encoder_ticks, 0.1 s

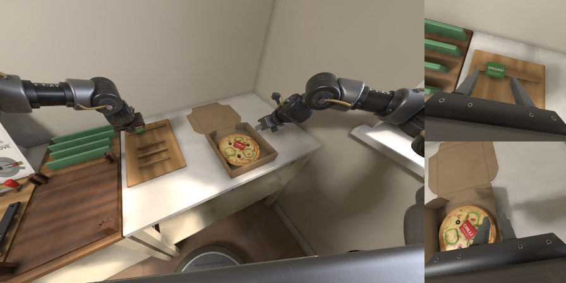R joints 96 50 -96 112 -61 -19 -52, 607 -274 94, 54 19 -82, 34 -94 0, 24. L joints 109 31 -124 95 -59 -24 -9, 681 319 74, 58 21 -79, 33 -94 0, 68. Torso joints 688. Base. Head -5 47. Camera 130 -7 524, 68 -6 -73, -9 -100 0
3145,2619,961,3317,1356,1829,1452,24,3283,2402,634,3127,1378,1778,1947,68,688,0,0,2048,1990,2579

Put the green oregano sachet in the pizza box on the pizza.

3145,2619,961,3317,1356,1829,1452,24,3251,2397,629,3092,1410,1768,1919,65,688,0,0,2048,1989,2578
